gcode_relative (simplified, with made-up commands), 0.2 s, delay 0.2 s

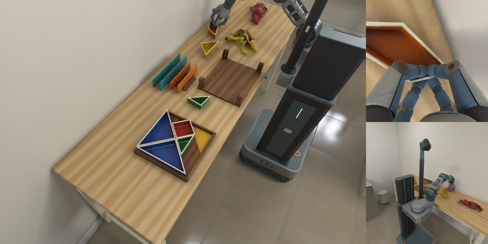R 154 754 34, 2 41 -91, 95 27 14, 5, tips 0 -12 156, 13 0 157, 0 12 157, -13 0 156. Base. Camera -1324 141 963, 52 30 -80, 52 -85 2

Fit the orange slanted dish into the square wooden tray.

G91 G1 X0.2 Y-1.3 Z33.8 A0.0 B0.0 C0.0 S0.0
